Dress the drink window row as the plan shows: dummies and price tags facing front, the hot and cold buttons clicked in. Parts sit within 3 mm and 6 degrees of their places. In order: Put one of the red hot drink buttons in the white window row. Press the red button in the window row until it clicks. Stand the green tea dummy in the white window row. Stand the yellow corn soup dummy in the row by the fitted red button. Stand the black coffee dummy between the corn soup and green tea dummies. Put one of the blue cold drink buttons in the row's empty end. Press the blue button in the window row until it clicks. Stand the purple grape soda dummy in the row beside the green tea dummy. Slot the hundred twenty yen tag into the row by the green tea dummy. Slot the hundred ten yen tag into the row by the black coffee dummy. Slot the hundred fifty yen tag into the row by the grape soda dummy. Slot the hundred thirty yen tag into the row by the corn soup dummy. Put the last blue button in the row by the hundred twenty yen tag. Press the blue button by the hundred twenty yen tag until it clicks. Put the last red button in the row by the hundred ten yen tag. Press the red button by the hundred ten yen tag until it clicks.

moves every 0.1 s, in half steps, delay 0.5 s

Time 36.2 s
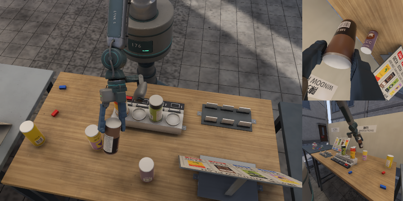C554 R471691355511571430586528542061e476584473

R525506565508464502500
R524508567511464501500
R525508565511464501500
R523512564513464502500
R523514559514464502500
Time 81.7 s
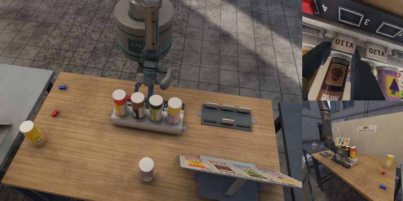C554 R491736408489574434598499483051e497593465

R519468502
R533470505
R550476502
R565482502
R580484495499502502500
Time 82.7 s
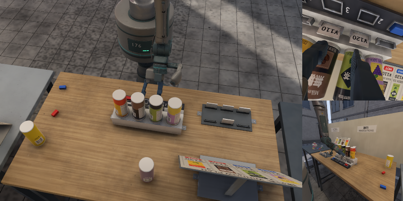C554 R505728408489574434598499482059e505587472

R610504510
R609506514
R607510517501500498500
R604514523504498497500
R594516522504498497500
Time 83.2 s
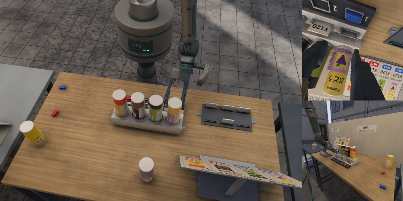C554 R534726406486573433598501481059e525589478

R582514519
R571514514
R563510508
R538506505
hold
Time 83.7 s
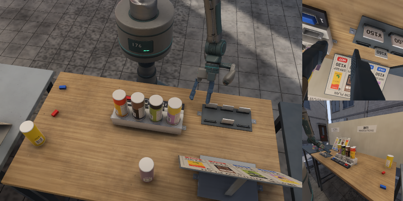C554 R563730410487574434598501481059e542595484

hold
hold
R496504500
R493512497498498499500
R493518492
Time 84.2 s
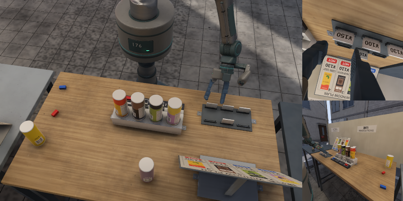C554 R579733412487574434598501481059e552602487

R494520490
R496520494
R496516498500500500489
R495508502
R494500504
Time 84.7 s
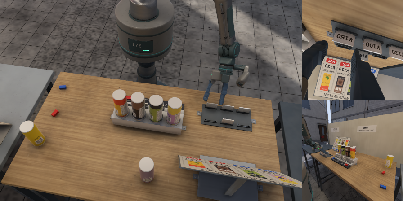C554 R578735411488574434598500482059e552604487

hold
R499496502500500500494
R499498502
hold
hold
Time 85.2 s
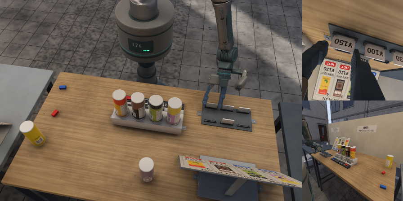C554 R577740410488574434598500482052e553608484

hold
R496480503
R493464501
R477464498
R458474496
R432478490
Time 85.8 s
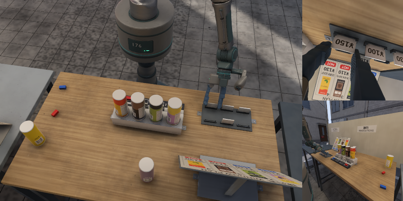C554 R577740410488574434598500483051e553608484

R409478486500502500500
R398476483
R395478484
R395478484
R399478484
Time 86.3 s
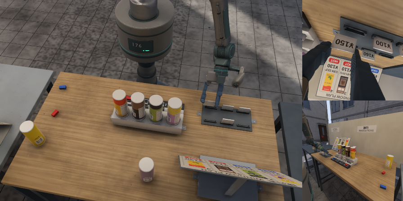C554 R571733409488574434599500483051e549602484

R414480486
R432488490
R456502495
R477516498500502500500
R491514500
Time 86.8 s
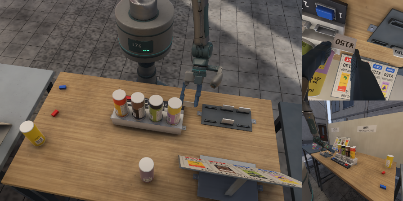C554 R541727403488574434598500482051e529591478

hold
hold
hold
hold
R499500502
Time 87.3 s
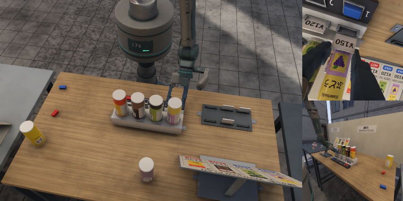C554 R531729402488574434598500481051e523591475

R497506501
R497508501499498502500
R497506501
R499506502
R498508504
R498508504
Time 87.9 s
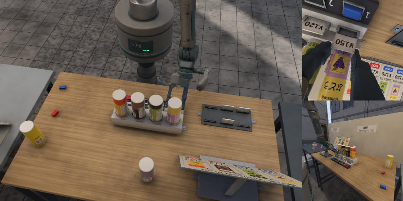C554 R530729402488574434598500481051e524592474

R499508502
R499508502
R498506504
R498506504
R497506501
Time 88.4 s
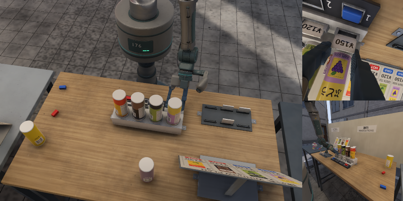C554 R530732401488574434598500482051e524594473

R497504501
hold
hold
R498496504498500499510
R498496504500500500508
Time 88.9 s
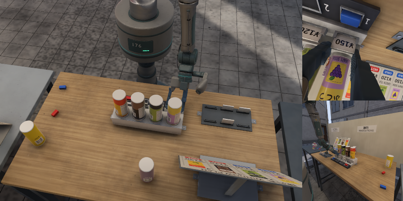C554 R530735401488574434598501482051e525597471

R499498502500500500500
hold
hold
hold
R498494504
R501484503
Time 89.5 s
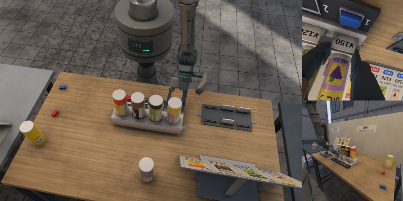C554 R530736401488574434598500482051e525597471

R504474502
R510470502
R521472503
R548482505
R576490507
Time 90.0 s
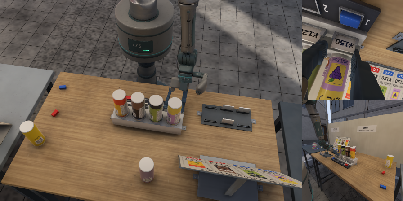C554 R530735401488574434598500482059e525597471

R594496507
R599496507
R600496508501500498500
R600496508
R600498509
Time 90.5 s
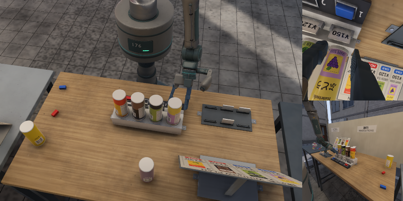C554 R536730402488574434598500482059e527593475

R600498508
R600496508
R600496508
R600496508
R599498507
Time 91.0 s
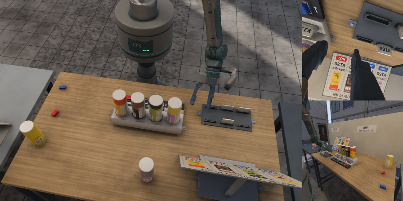C554 R564729403487574434598500481059e542598481

R599502507
R596508508
R582512508
R564512506
R533506505
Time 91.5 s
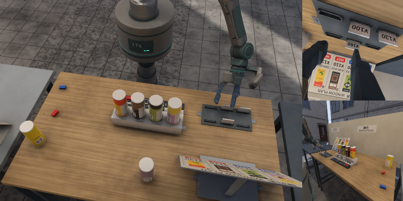C554 R592729404487574434598501481059e555607487

hold
hold
R497496501
hold
hold
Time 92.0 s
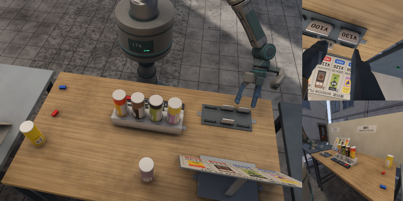C554 R616733406487574434598501481059e565621490

R496514494
R493530488
R492534489
R494524495500500500489
R495510502
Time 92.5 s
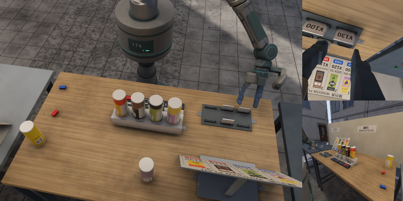C554 R617733405488574434598500482059e566622490

R494500504
hold
R499498502498500499494
hold
hold
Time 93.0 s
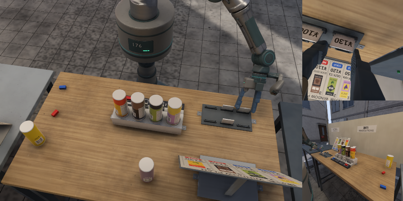C554 R616740403487574434598500482059e566628488

hold
hold
R498480504
R492464507
R475456519
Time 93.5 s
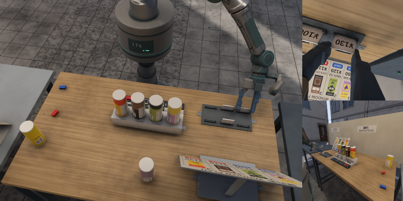C554 R615740403487574434598500482051e566628488

R454460531
R436460543
R420462548
R408468545
R399476536501502503500
R395486526
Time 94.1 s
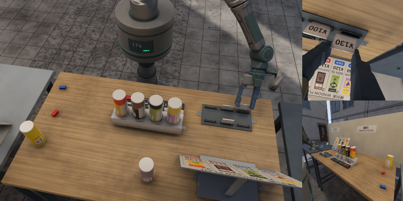C554 R612734406488574433598500482051e565621489

R392492518
R390496512
R388498511
R387498509
R387498509
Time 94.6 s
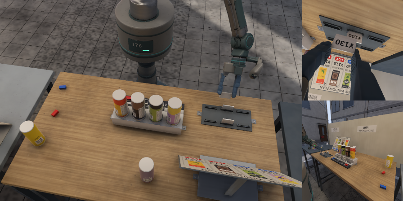C554 R589726416488574433598500482051e555601493

R387498509
R387498509
R387498509
R390496508
R389498510
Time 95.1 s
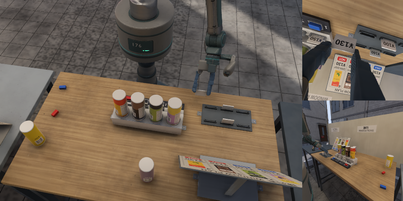C554 R560726419488574434598500482051e543591490

R387498509
R390498508
R391496506
R389498501
R389498492
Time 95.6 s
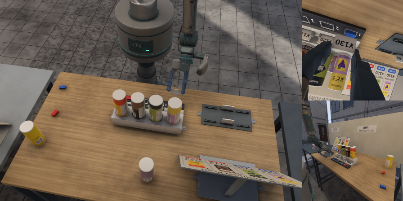C554 R530726421488574434598500482051e528585483

R393498483
R397496476
R404498468
R415502464
R441512475
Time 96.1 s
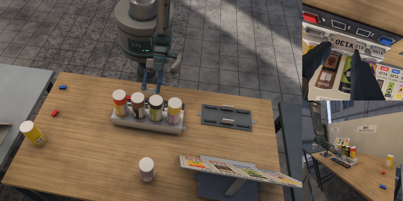C554 R500726422488574434598500482051e508583476

R467518486
R488512497
R497502501
hold
hold
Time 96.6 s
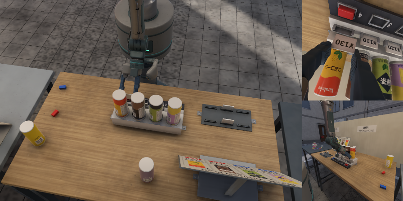C554 R474727414488574434598500482051e484584472

hold
hold
R502498501
hold
hold
R501498503
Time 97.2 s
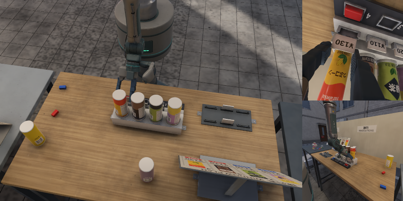C554 R471729413488574434598500482051e481587469

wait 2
R501500503
R502502501503502499500
R503506499
R500508500
R499508502
R499506502
R501508503
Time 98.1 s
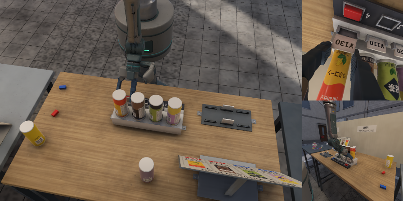C554 R472730413488574434598500482051e481587469

R501508503
R499508502
R499508502
R499508502
R501508503
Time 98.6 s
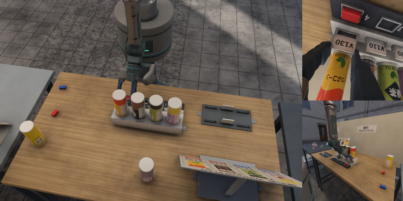C554 R472732412488575435598500481051e481589467

R501506503
hold
hold
R499498502500500500510
R499498502500500500508
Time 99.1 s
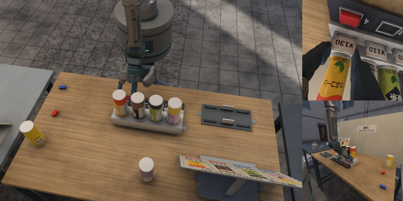C554 R472735412488575435598500481051e481592465

hold
hold
hold
R501498503
R502490501
R504478502
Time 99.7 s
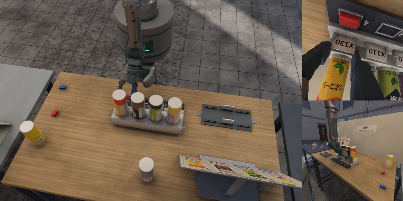C554 R472736412487575435598500481058e481593465

R497468505
R482468509500498500497
R460472514500496500494
R440476525501496498500
R422482530501494498497
R408490527500494500500
